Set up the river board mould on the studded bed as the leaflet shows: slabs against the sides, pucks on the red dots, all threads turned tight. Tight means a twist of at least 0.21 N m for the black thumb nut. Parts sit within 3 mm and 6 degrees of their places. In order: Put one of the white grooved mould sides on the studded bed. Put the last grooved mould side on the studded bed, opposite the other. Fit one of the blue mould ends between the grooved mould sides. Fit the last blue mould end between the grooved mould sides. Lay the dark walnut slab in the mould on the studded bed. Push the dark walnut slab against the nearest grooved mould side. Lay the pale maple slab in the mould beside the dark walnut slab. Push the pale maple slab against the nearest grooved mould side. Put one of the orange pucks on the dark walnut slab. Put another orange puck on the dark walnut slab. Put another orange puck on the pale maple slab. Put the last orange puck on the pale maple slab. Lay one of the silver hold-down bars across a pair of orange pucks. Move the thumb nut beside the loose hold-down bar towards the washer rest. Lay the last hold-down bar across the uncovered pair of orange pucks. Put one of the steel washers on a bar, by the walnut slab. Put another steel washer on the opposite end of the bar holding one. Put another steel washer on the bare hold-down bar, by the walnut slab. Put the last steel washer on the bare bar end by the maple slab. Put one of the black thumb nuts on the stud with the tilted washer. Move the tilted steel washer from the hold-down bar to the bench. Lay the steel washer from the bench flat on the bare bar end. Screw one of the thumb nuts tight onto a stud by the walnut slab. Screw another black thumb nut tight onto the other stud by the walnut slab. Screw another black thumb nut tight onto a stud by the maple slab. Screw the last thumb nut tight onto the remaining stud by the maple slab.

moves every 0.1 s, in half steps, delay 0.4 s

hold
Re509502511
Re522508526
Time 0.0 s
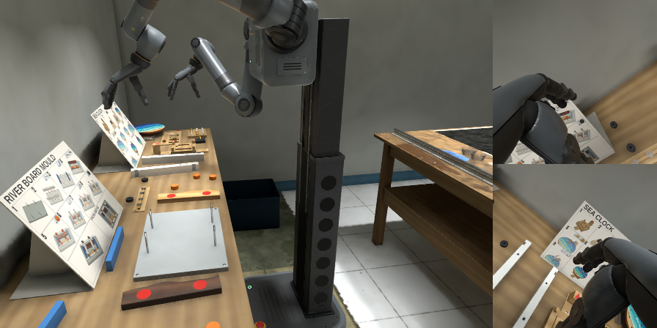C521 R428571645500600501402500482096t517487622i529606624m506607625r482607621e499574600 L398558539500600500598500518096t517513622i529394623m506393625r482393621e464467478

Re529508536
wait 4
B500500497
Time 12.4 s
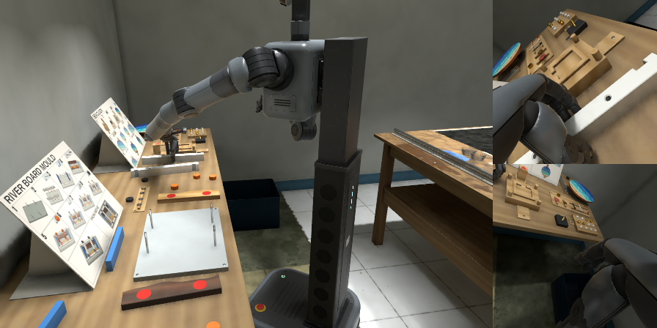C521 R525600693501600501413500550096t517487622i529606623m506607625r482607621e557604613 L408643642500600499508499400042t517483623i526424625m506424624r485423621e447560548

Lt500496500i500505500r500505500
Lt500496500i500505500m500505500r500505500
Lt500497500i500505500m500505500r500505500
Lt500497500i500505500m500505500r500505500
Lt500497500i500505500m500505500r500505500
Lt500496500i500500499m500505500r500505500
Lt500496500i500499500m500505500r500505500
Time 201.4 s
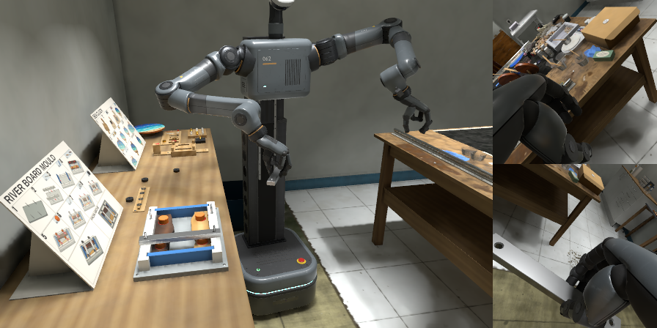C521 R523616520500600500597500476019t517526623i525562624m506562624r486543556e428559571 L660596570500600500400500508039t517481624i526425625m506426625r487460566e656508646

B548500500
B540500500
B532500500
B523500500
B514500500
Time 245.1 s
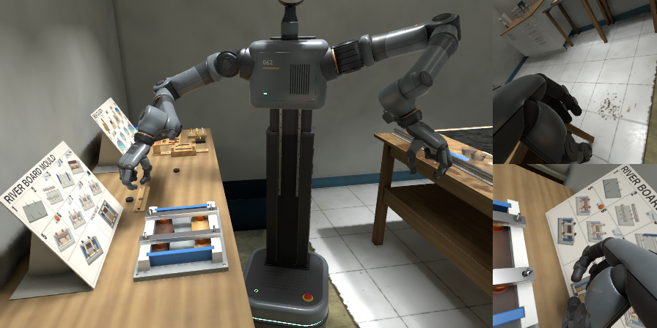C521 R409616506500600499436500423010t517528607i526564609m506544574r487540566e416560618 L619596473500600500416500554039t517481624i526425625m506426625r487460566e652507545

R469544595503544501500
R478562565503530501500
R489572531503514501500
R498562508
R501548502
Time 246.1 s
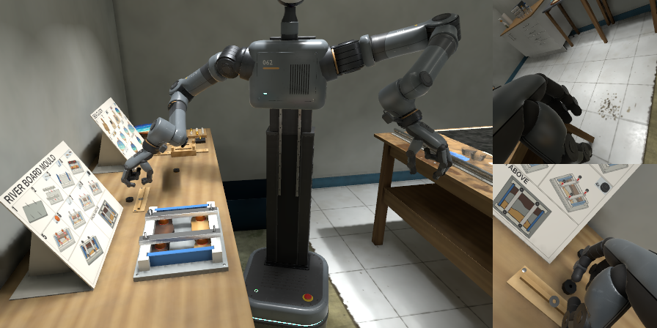C521 R397634540500600501404500473010t517528607i526564609m506544574r487540566e427566636 L619596473500600500416500554039t517481624i526425625m506426625r487460566e652507545

R497536499
R498542501
R500542500
R499536498
R500528500
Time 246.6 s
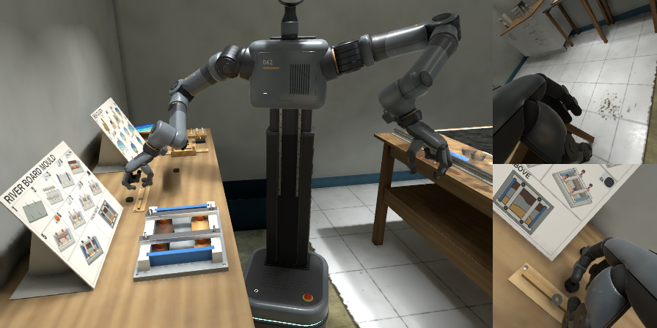C521 R397637540500600501404500473010t517528607i526564609m506544574r487540566e427568635 L619596473500600500416500554039t517481624i526425625m506426625r487460566e652507545

R500514500
hold
hold
Rt500502500i500497500
Rt500505500i499495500
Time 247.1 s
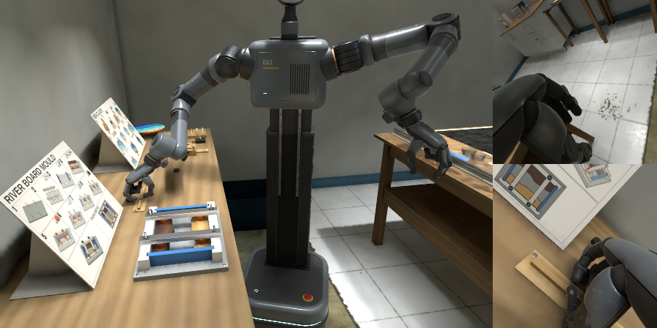C521 R397647540500600501404500473010t517528607i526564609m506544574r487540566e429572633 L619596473500600500416500554039t517481624i526425625m506426625r487460566e652507545

hold
Ri499495500
Rt500497500i500499500
Rt501499499i500498498m500500499r500500499
R500496500t501502499i500497498m500500497r500500497
R498472501e490482507
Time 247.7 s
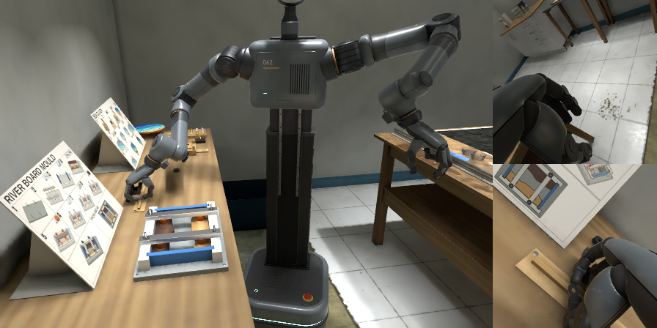C521 R397647540500600500404500473004t517532608i525560609m506544574r487540566e429572633 L619596473500600500416500554039t517481624i526425625m506426625r487460566e652507545

R500442500t501503499i500497499m500500497r500500497e485470510
R507412493t501504499i500497499m500500497r500500497e483464511
R517398482500496500500m500500497e481466503
R542414455500488500500t500504499m500500497r500500497e477480479
R567440427500478500500i500496499m500500497
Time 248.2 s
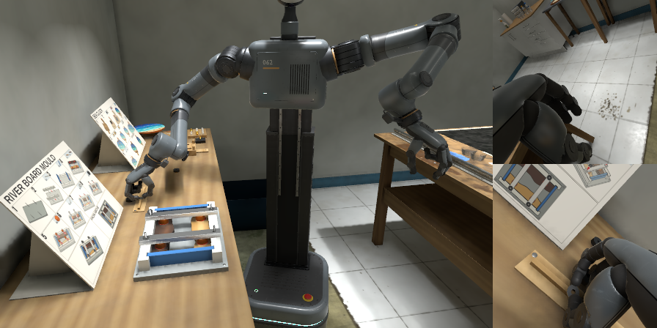C521 R397643540500600500404500473003t517531607i525557608m506544572r487540563e427568634 L619596473500600500416500554039t517481624i526425625m506426625r487460566e652507545

R582468410500472500500m500500497r500501498
R589490406502470499500
R590498404502466499500
R589498406500464500500e496528414
R589498406500464500500e502526415
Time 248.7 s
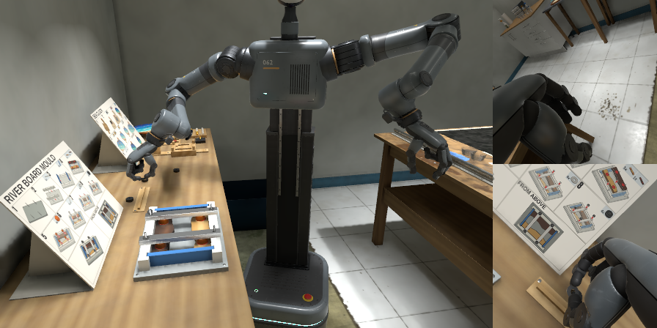C521 R408622528500600500408499461002t517531608i525557608m506544567r487541559e422566626 L619596473500600500416500554039t517481624i526425625m506426625r487460566e652507545

R590498407499462498500e510528414
R590500407499462498500e516526412
R589500406499464498500e523524411
R590500404499464498500e529520409
R591500406499466498500e533514409
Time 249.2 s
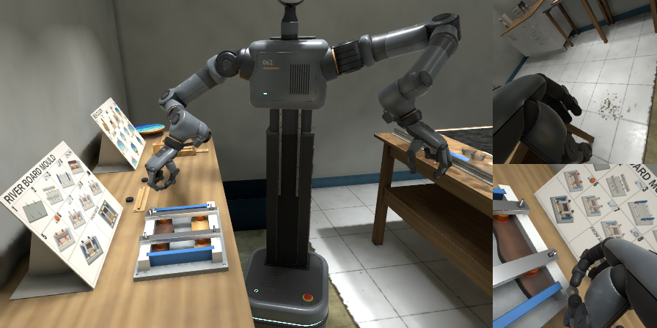C521 R433621502499600501425500434002t517531608i525557609m506544565r487541559e422574602 L619596473500600500416500554039t517481624i526425625m506426625r487460566e652507545

R585500411497470499500
R579502417497474499500
R569510430499480498500
R555518445499486498500
R531528467499492498500
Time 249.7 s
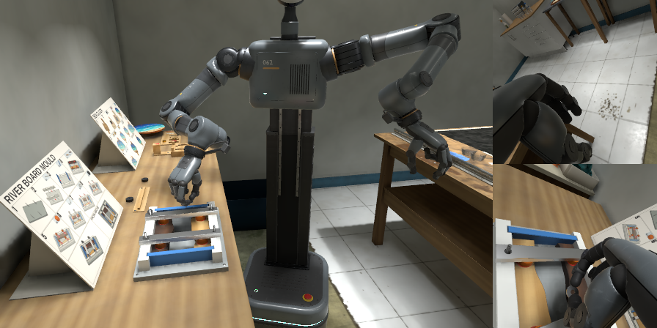C521 R457621477499600501450501413002t517531608i525557609m506544565r487541559e430579577 L619596473500600500416500554039t517481624i526425625m506426625r487460566e652507545

R513534487
R503524498
R498510501
hold
hold
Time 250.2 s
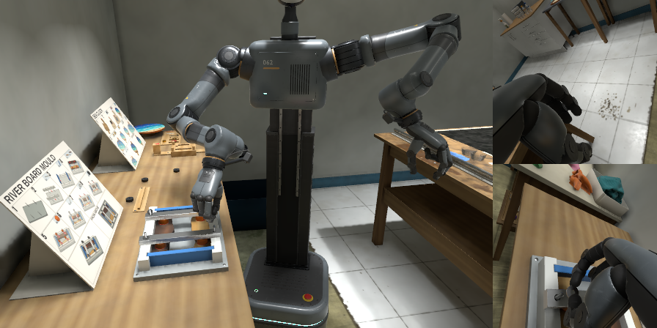C521 R471626462499600501463501407002t517531608i525557609m506544565r487541559e439580565 L619596473500600500416500554039t517481624i526425625m506426625r487460566e652507545

hold
R498500501
R498502501498500501500
R498506501
R498510501
R500512500
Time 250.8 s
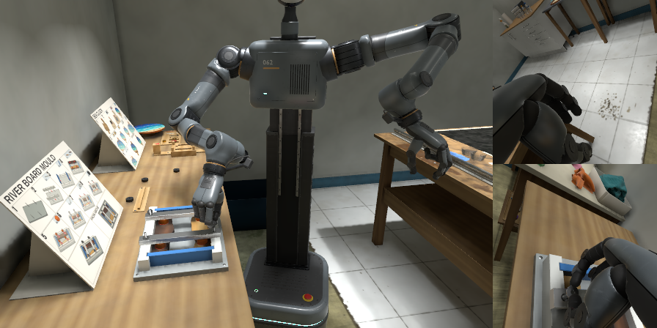C521 R471628462500600501463501407002t517531608i525557609m506544565r487541559e439581565 L619596473500600500416500554039t517481624i526425625m506426625r487460566e652507545

R500512500
R500512500
R500512500
R501510502
R501510502
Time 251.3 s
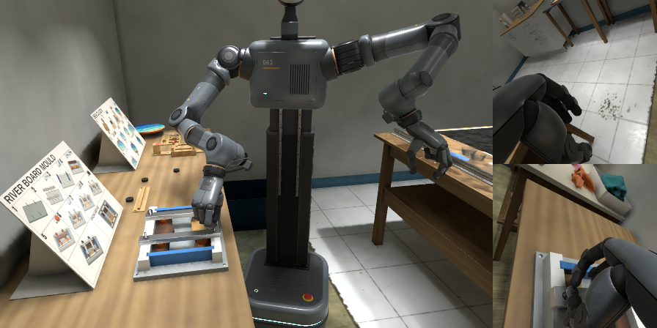C521 R471630462499600500463500407002t517531608i525557609m506544565r487541559e440582566 L619596473500600500416500554039t517481624i526425625m506426625r487460566e652507545

R500512500
R498512501
R498508501
R500500500
hold
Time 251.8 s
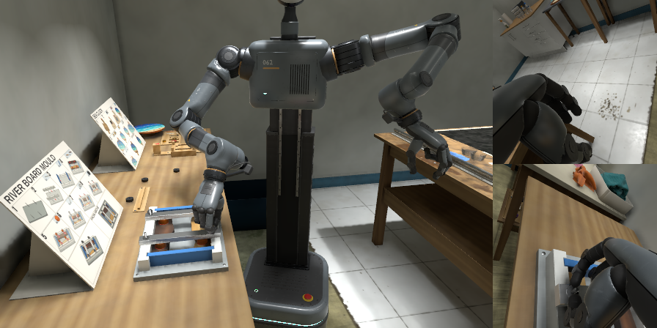C521 R471633462499600500463500407002t517531608i525557609m506544565r487541559e441582566 L619596473500600500416500554039t517481624i526425625m506426625r487460566e652507545

hold
Rt502504498r500501499
hold
hold
R498500501t501502499i500498499
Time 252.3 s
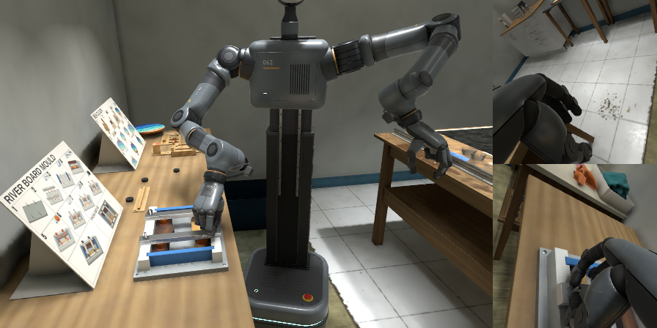C521 R471634462499600500463500407002t517532607i525557609m506544565r487541559e441582566 L619596473500600500416500554039t517481624i526425625m506426625r487460566e652507545

Rt500501500i500499500
Rt500499500i500501500
Rt500498500i500502500
Rt500497500i500503500
Rt500497500i501503500
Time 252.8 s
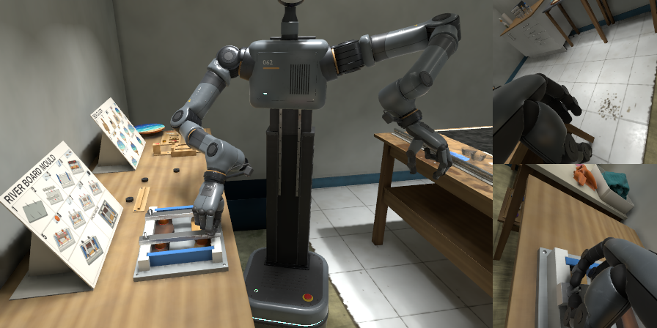C521 R471634462499600500463500407003t517531607i525557609m506544565r487542558e441582566 L619596473500600500416500554039t517481624i526425625m506426625r487460566e652507545

Rt500496500i501507500m500500503r500499503
Rt500498500m500500506r500498506
Rm500500506r500498506
Rt500501500i500501500m500500505r500499505
R500488500m500500504r500500503
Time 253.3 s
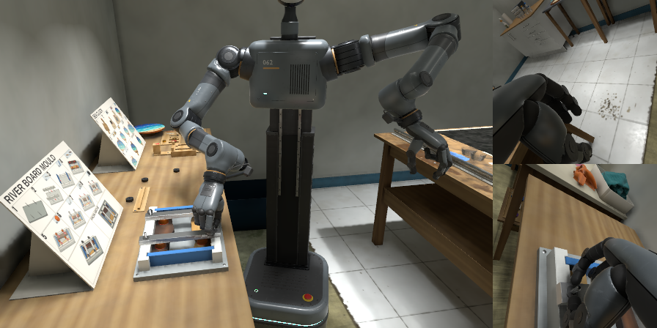C521 R471634462499600500463500407007t517528607i525560609m506544565r487542558e441582566 L619596473500600500416500554039t517481624i526425625m506426625r487460566e652507545

R500464500r500500502
R500444500
R500436500r500500501
R500440500
R500452500
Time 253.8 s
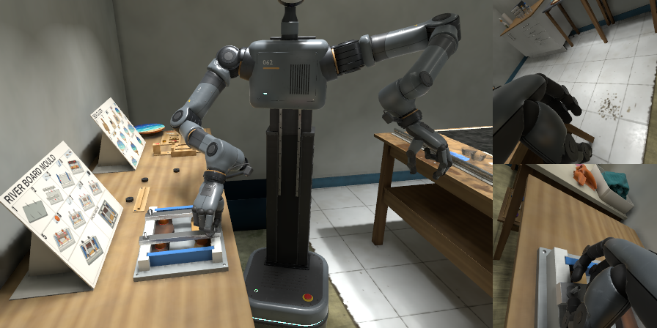C521 R471632462499600500463500407011t517527607i526565609m506544574r487540566e440582566 L619596473500600500416500554039t517481624i526425625m506426625r487460566e652507545

R498470501
R500486500
R500496500
hold
hold
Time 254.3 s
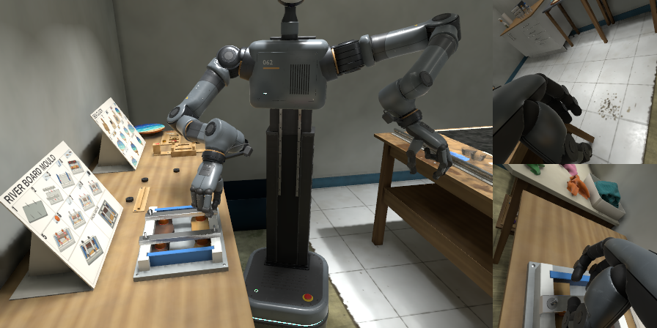C521 R471617462499600500463499407010t517528607i526565609m506544575r487540567e438579564 L619596473500600500416500554039t517481624i526425625m506426625r487460566e652507545

Rt500499501i500501502m500500501
Rt500494508i500508510m500501510
Rt500481515i502523515m500512531
Rt500470514i503530512m500541545
Rt500467506i503529503m500553537
Rm500542517
Ri501507498m500525501
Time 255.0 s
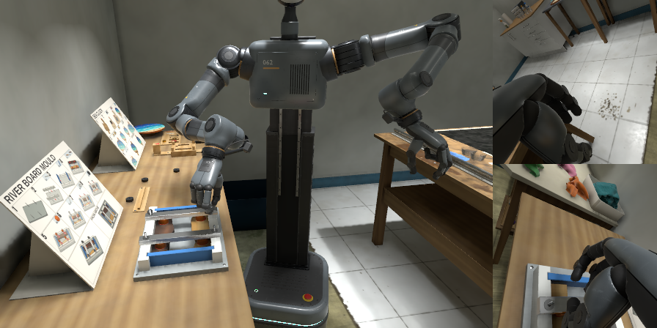C521 R471616462499600500463500407018t517524613i526572617m506544582r487540567e438579564 L619596473500600500416500554039t517481624i526425625m506426625r487460566e652507545

Rm500513498
hold
Rm500503500
hold
hold
